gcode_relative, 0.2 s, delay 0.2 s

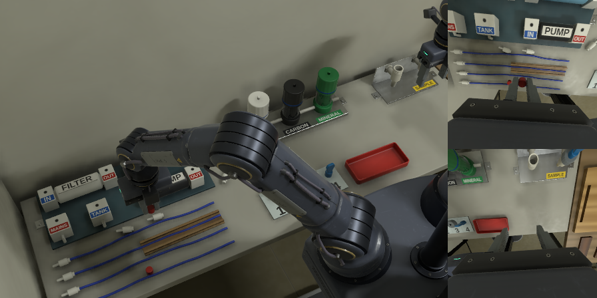R 371 -271 224, 0 0 -100, 0 -100 0, 60. L 350 522 154, 0 0 -100, 0 -100 0, 17. Base. Camera -337 638 1281, 55 -24 -80, -41 -91 0

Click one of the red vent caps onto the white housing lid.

T2 G91 G1 X23.2 Y-46.7 Z9.4 A0.0 B0.0 C0.0 S0.3
